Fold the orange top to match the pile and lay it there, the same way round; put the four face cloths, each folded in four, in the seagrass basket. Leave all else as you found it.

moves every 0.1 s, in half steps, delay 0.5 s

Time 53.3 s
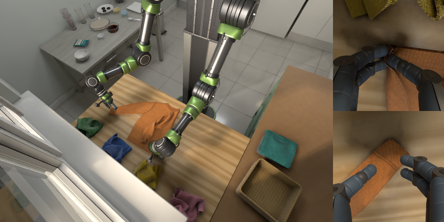C558 R389744413500600500421500561036t500473645i512526647m488526647e447685472 L470753330500600499413500549000t500505641i512491644m488493644e537678390

Lm500511495
Li500512495
hold
hold
Lt500486493
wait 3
L496492505499500496500
L493484508497500491500
L486476510493502487500
L486476512492502485500
L483478514492502485500
L481480515492502485500
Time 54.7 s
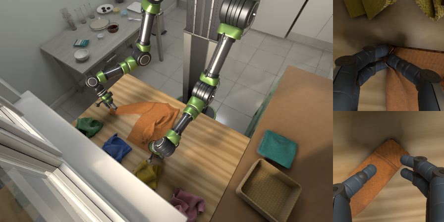C558 R389744413500600500421500561036t500473645i512526647m488526647e447685472 L470753331500600499413500549000t500505642i512492645m488493644e537678390

L479482514492502487500
L479484514492502487500
L479488514492502487500
L478492516492502485500
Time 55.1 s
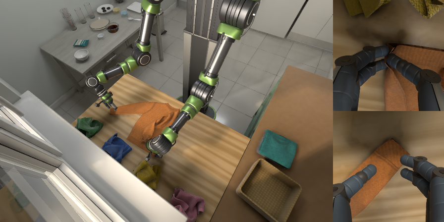C558 R389744413500600500421500561036t500473645i512526647m488526647e447685472 L468750332506600497413507549000t500505642i512492645m488493644e535678391

L478496518492502485500
L478498518490502484500
L478500516490502486500
L481504515490502486500
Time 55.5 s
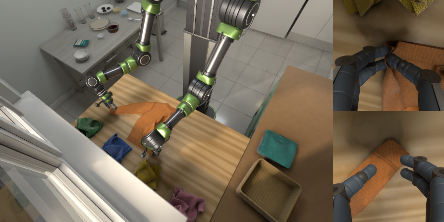C558 R389744413500600500421500561036t500473645i512526647m488526647e447685472 L465747334514599492415516550000t500505642i512492645m488493644e532677392

L483508514492502487500
L484512512492502487500
L484514510492502487500
L489516509492502487500
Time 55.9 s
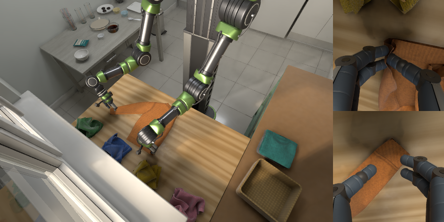C558 R389744413500600500421500561036t500473645i512526647m488526647e447685472 L461746336523597487417526549000t500505642i512492645m488493644e527675392

L493510508495502490500
L498506506
hold
hold
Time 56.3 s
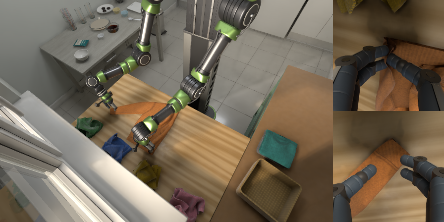C558 R389744413500600500421500561036t500473645i512526647m488526647e447685472 L458748338530594482420535549000t500505642i512492645m488493644e522672393

hold
hold
hold
hold
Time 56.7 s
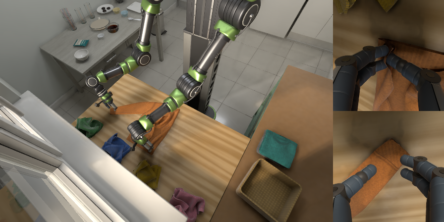C558 R389744413500600500421500561036t500473645i512526647m488526647e447685472 L456750340536591478423542548000t500505642i512492645m488493644e518670393

Lt500488494i500512495
Lt500495498i500506498m500505498
Lt500505502i500498500m500497501
Lt500510503i500494501m500493502
Lt500511504i500493502m500492502
hold
Lt500507501i500494501m500494501
L504496501t500504500
Lm500497500
hold
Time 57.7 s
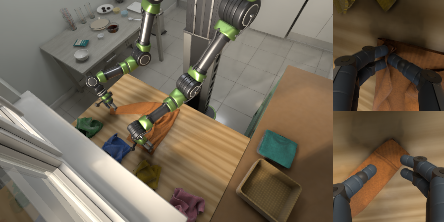C558 R389744413500600500421500561036t500473645i512526647m488526647e447685472 L456750340536591478423542548001t500509643i512490645m488491645e517669393

L502496501t500504500i500496500m500496500
L502492501
L502486501t500506500i500494500m500494500
L504478501
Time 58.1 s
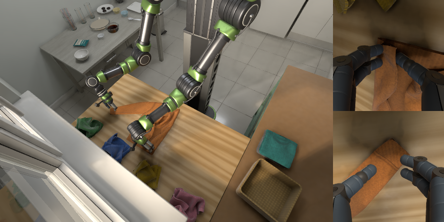C558 R389744413500600500421500561036t500473645i512526647m488526647e447685472 L456750340536591478423542548018t500518646i512483647m488483647e517669393

L506472502t500504500i500496500m500496500
L506468500501498503500m500497500
L510464501503494505500t500503500i500497500m500497500
L516458501504492508500
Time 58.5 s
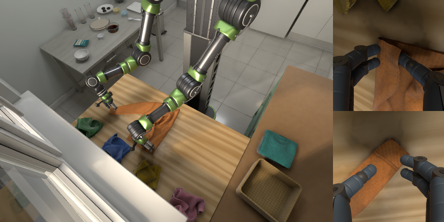C558 R389744413500600500421500561036t500473645i512526647m488526647e447685472 L456749340536591478423542548026t500522646i512479647m488480647e518670393

L523452501505490510500t500504500i500496500m500496500
L529444501505488512500
L534440500506484514500t500505500i500495500m500494500
L540436500504480514500
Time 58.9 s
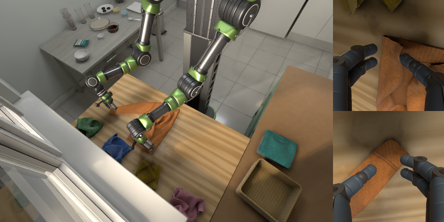C558 R389744413500600500421500561036t500473645i512526647m488526647e447685472 L456745340535591478423541548034t500526646i512475647m488475647e519671394

L549436499502478515500t500505500i500495500m500495500
L557438499498476514500t500504500i500495500m500496500
L564440497496474513500t500505500i500494500m500495500
L568442496496472513500t500505500i500495500m500495500
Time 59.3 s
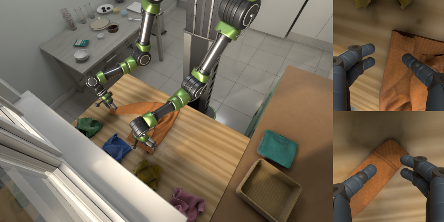C558 R389744413500600500421500561036t500473645i512526647m488526647e447685472 L459737340531594483418535544042t500530646i512471647m488471647e524675395

L573444496496472513500t500505500i500495500m500494500
L575446494496472513500t500506500i500495500m500494500
L579448495494474511500t500506500i500494500m500494500
L580452494494474511500t500506500i500494500m500494500
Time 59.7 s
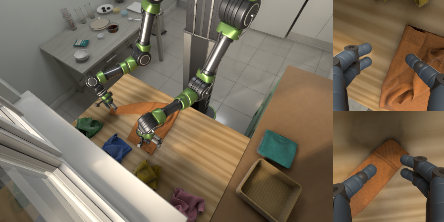C558 R389744413500600500421500561036t500473645i512526647m488526647e447685472 L467727339524596487410527533052t500535646i512466647m488466647e532680398

L579456495494474511500t500505500i500494500m500494500
L577460495496472513500t500505500i500494500m500495500
L575462496496472513500t500506500i500494500m500494500
L572466497496472513500t500506500i500494500m500495500
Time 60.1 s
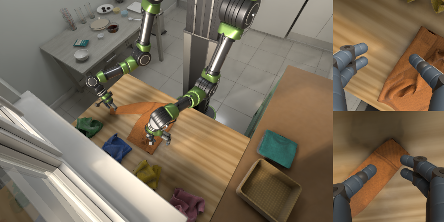C558 R389744413500600500421500561036t500473645i512526647m488526647e447685472 L479718339518598488404520518064t500541646i512460647m488460647e541684402

L567470500497472510500t500506500i500494500m500494500
L565474500498472508500t500505500i500495500m500494500
L561474500498472506500t500507500i500493500m500493500
R502502501 L561476500501470504500
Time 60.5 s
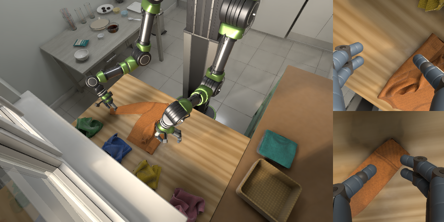C558 R389744413500600500421500561036t500473645i512526647m488526647e447685472 L491710337513598488401513502077t500548646i512453647m488453647e549687406

R502504501 L558476502501470504500t500507499i500493499m500493499
R501510503 L558476502501470504500
R501512503 L558478502501470504500t500507500i500493500m500493500
R499514502 L556478503501470504500i500495500m500495500
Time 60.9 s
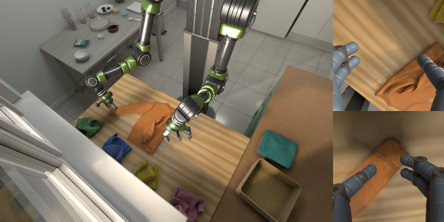C558 R389744413500600500421500561036t500473645i512526647m488526647e447685472 L502706337509599488401507486091t500554646i512447647m488447647e555689411

R500512500500502500500 L556482503501470504500t500505500i500495500m500495500
R500514500 L553482504501470504500t500504500i500496500m500496500
R501514503 L551484504501472504500t500506500i500494500m500494500
R501514503 L547488504501472503500
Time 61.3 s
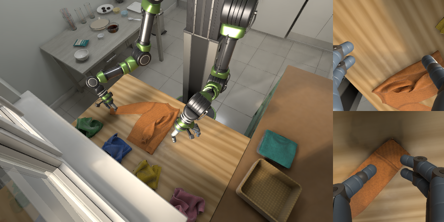C558 R389745413500600500421500561036t500473645i512526647m488526647e447685472 L512702337508599489405504469105t500562645i512440647m488440646e559690413

R501514503 L542492505501474503500t500505500i500495500m500495500
R501514503 L537494503501478503500
R502512501 L530494503499482502500t500503500i500497500m500497500
R500510500 L526496504499486502500
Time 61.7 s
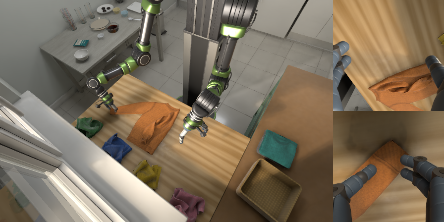C558 R389748413500600500421500562036t500473645i512526647m488526647e447685472 L521699337506599491412502453118t500568645i512433647m488433647e561691416

R500508500 L520498504499488502500
hold
hold
hold
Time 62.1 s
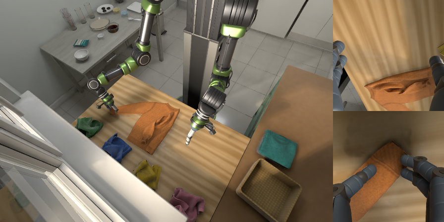C558 R389751413500600500421500562036t500473645i512526647m488526647e447685472 L527697338506600493419500441126t500574645i512427647m488427646e563691418

hold
R501500503
R501502503
R501504503
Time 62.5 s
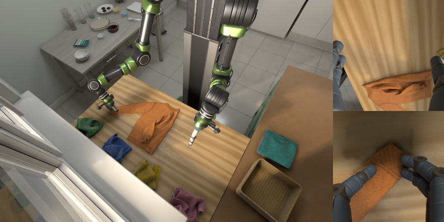C558 R388752413500600500421500562036t500473645i512526647m488526647e446685471 L530697338505600493423500436126t500576645i512426647m488426646e564691420

R502506501
R502506501
R502506501
R502506501
R502506501501500498500
hold
Rt500502500i500499500m500499500
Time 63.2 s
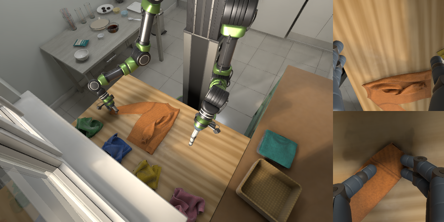C558 R388753413500600500421500562036t500473645i512526647m488526647e446685471 L530697338505600493423500436126t500576645i512426647m488426646e564691420

R504504501t500504499i500497499m500496499
R504504499500500500500t500511497i500492498m500491498
R507504498t500517494i500486496m500486496
R507502498t500519493i500484496m500484495
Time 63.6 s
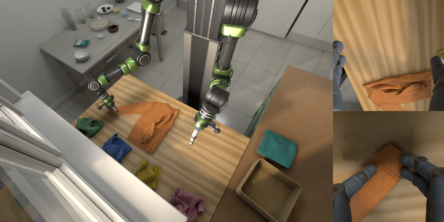C558 R388753413499600500421500562036t500473645i512526646m488526647e446684471 L530697338505600493423500436126t500576645i512426647m488426646e564691420

R507502498t500515494i500486496m500487496
R507500498t500510497i500490498m500491498
R507502498t500504500i500495500m500495500
R507504498t500500502i500498501m500498501
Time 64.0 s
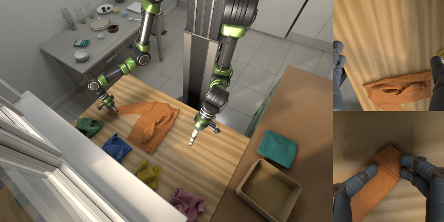C558 R388753413500600500422500562029t500477644i512523645m488523646e446684471 L530697338505600493423500436126t500576645i512426647m488426646e564691420

R507506498t500500502
R507508498
R507506498i500498500m500498500
R507506498t500502500i500497500m500497500
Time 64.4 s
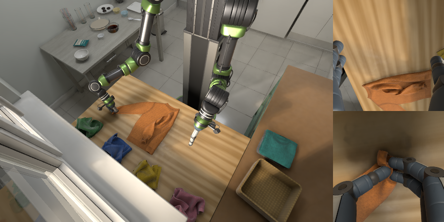C558 R389754412500600500421500562000t500495638i512508642m488508642e446685471 L530697338505600493423500436126t500576645i512426647m488426646e564691420

R507506498t500508497i500492498m500492498
R509506499t500510496i500491497m500490497
R509506499t500511495i500490496m500490496
R509506499m500490496
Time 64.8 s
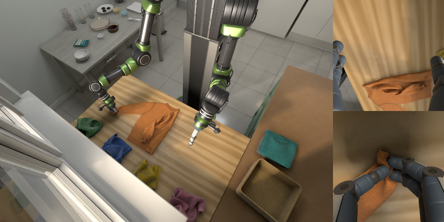C558 R390754412500600500422500562000t500494640i512508643m488508643e447685471 L530697338505600493423499436126t500576645i512426647m488426646e564691420

R509504499i500490496m500489496
R509504499
R509504499
Ri500489496
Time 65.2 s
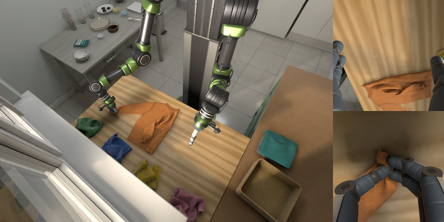C558 R391754411499600500422499562000t500495641i512507643m488507643e447685471 L530697338505600493423500436126t500576645i512426647m488426646e564691420

Rt500511494
hold
Rt500512494
hold
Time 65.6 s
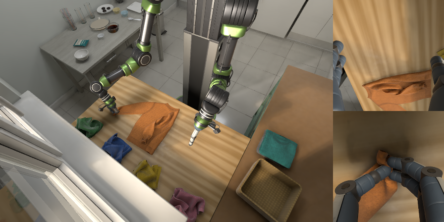C558 R391754410500600500422499562000t500495641i512507643m488507644e447685471 L530697338505600493423500436126t500576645i512426647m488426646e564691420

hold
R514474494497500503500
R527448488494498506500
R538426480491498508500m500489495
R540422479491498510500
R543424478491498510500
R545428476491498510500
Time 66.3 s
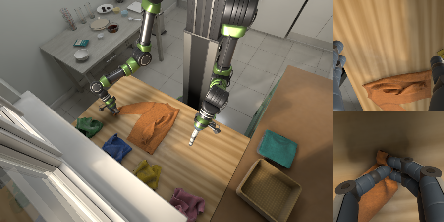C558 R392754410500600500422500562000t500495641i512506644m488506644e448685471 L530697338505600493423500436126t500576645i512426647m488426646e564691420

R546430473493500508500
R549434471493500508500
R551438472493500508500
R551440472493498508500
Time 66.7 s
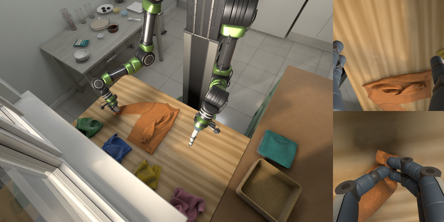C558 R397744407496600496421499561000t500495641i512506644m488506644e453687473 L530697338505600493423500436126t500576645i512426647m488426646e564691420

R553442471496498507500
R554446469496498507500
R556452467496498507500
R557456465
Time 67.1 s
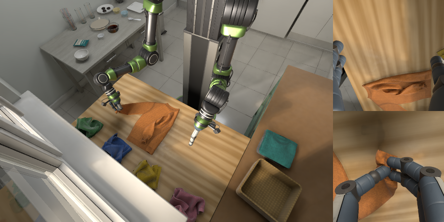C558 R404733403490599492421497561000t500495641i512506644m488506644e459689475 L530697338505600493423500436126t500576645i512426647m488426646e564691420

R559458466496498505500
R559462464496500505500
R561466465498500506500
R561470465498500506500
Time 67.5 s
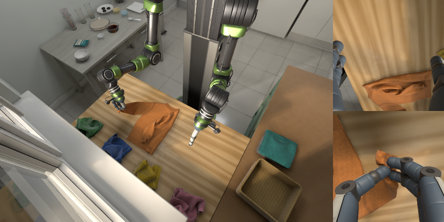C558 R412723397485598489421495561000t500495641i512506644m488506644e462689476 L530697338505600493423500436126t500576645i512426647m488426646e564691420

R561474465499498504500
R562478463499498504500
R562482463
R562486463
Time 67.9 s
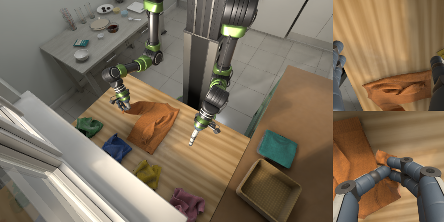C558 R422716391482598487420493560000t500495641i512506644m488506644e465690475 L530697338505600493423500436126t500576645i512426647m488426646e564691420

R564490463501498503500
R564494463
R564498462
R562502463502500501500
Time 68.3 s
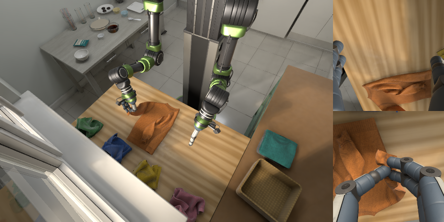C558 R432712385479597487420491560000t500495641i512506644m488506644e467689473 L530697338505600493423500436126t500576645i512426647m488426646e564691420

R562506463504500501500
R561512465504500501500
R561516465504500499500
R559520464504500499500
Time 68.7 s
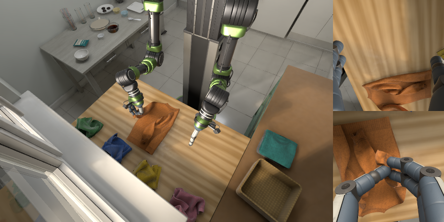C558 R442710378478597487420489559000t500495641i512506644m488506644e468689470 L530697338505600493423500436126t500576645i512426647m488426646e564691420

R559522464504500499500
R557528465506500500500
R557530465507500498500
R556536467507500498500
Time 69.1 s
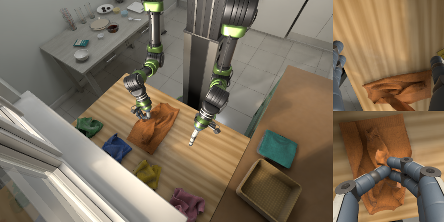C558 R452711372477597489420488559000t500495641i512506644m488506644e470688466 L530697338505600493423500436126t500576645i512426647m488426646e564691420

R554538467507500498500
R551544470507500498500
R551546470509500497500
R549550471509500497500
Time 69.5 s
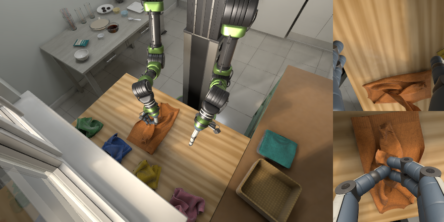C558 R462715365477597492420486558000t500495641i512506644m488506644e472687461 L530697338505600493423500436126t500576645i512426647m488426646e564691420

R546552473509500497500
R544558474510502495500
R543560476510502495500
R541564475512502495500
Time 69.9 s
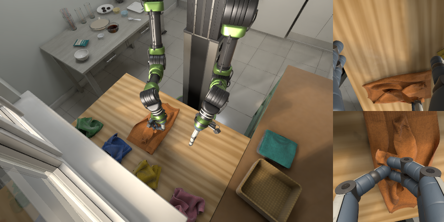C558 R471721359478597497420484558000t500495641i512506644m488506644e474685455 L530697338505600493423500436126t500576645i512426647m488426646e564691420

R539566477512500495500
R536564480510502495500
R523546486508502496500
R512524495
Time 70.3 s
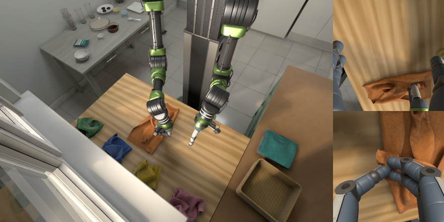C558 R479730355480598503420482557000t500495641i512506644m488506644e476682449 L530697338505600493423500436126t500576645i512426647m488426646e564691420

R504506501501500498500
hold
hold
R499498502
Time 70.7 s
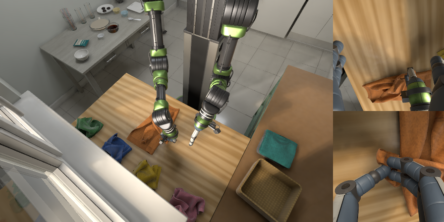C558 R486741350482598510420479556000t500495641i512506644m488506644e478677441 L530697338505600493423500436126t500576645i512426647m488426646e564691420

hold
hold
R496492501498498499500
R489486503497496497500
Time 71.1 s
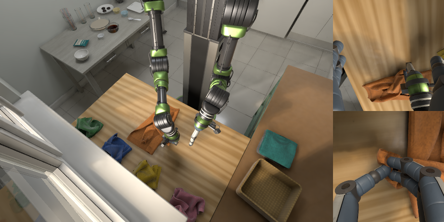C558 R488745349483598512420479556000t500495641i512506644m488506644e479676438 L530697338505600493423500436126t500576645i512426647m488426646e564691420

R480480502495494494500
R474478502494492492500
R468478501494492492500
R466482500494492492500
R465484499496492492500
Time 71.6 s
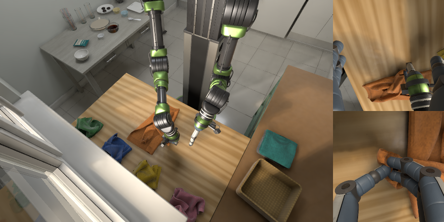C558 R488744349484598512420480556000t500495641i512506644m488506644e478676439 L530697338505600493423500436126t500576645i512426647m488426646e564691420

R463488499496492492500
R460490500496492492500
R456492499494492492500
R456496499494492492500
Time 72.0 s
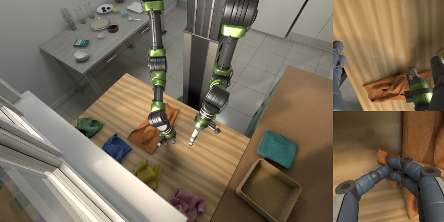C558 R483741349487599508417485553000t500495641i512506644m488506644e476677440 L530697338505600493423500436126t500576645i512426647m488426646e564691420

R454498498496492492500
R454502498496494492500
R456504499496494492500
R456510501496492492500
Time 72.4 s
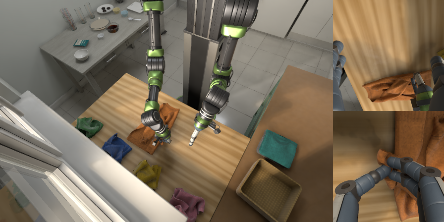C558 R477739348491600505414490549000t500495641i512506644m488506644e473677441 L530697338505600493423500436126t500576645i512426647m488426646e564691420

R458510499494492492500
R458514499494492492500
R463516499495492490500
R465518499497492491500
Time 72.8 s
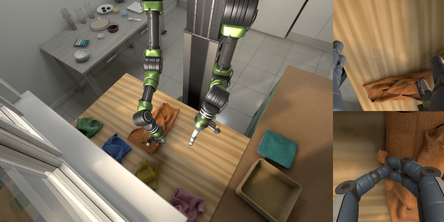C558 R470739348496600502411495546000t500495641i512506644m488506644e469677440 L530697338505600493423500436126t500576645i512426647m488426646e564691420

R466520500497492491500
R471522499496492492500
R473524500496494492500
R483520501498494493500
